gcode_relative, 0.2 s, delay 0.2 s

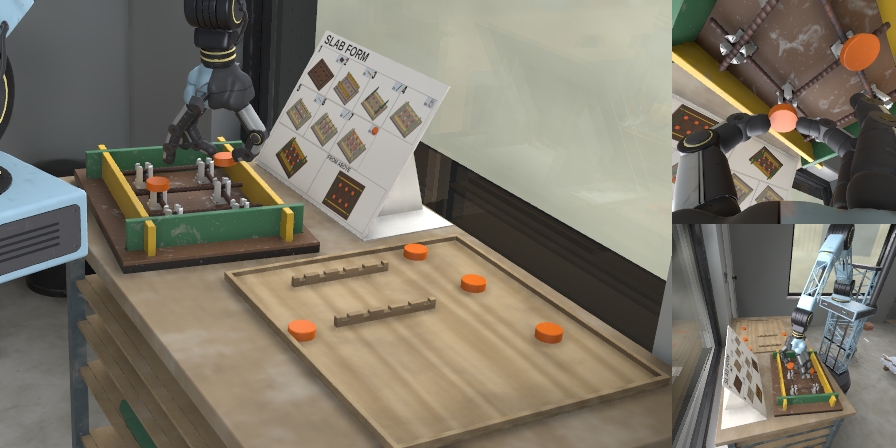R 752 287 907, 14 4 -99, -35 94 -1, 31, tips 0 -29 158, 30 94 176, 0 25 160, -30 96 176. Camera -492 -1059 1556, 70 60 -39, 67 -74 6

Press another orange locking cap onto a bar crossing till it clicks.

G91 G1 X0.2 Y0.2 Z-1.9 A0.1 B0.0 C0.1 S16.3
